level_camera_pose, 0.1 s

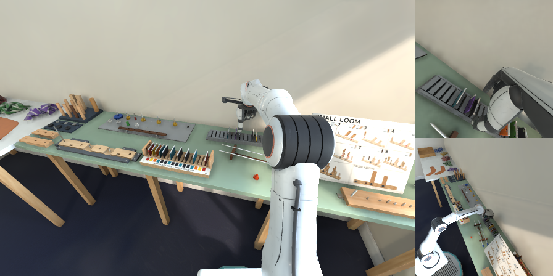R 187 528 781, 0 100 1, 19 -1 98, 52, tips 21 16 177, 21 116 178, 9 62 105, -14 57 94, -30 56 84. Camera 643, 0 62 78, 100 0 0
R547632445500600501519499598052t500500500i500500500m500500500r500500500l500500500

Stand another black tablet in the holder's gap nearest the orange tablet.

R549637446500600502519498598052
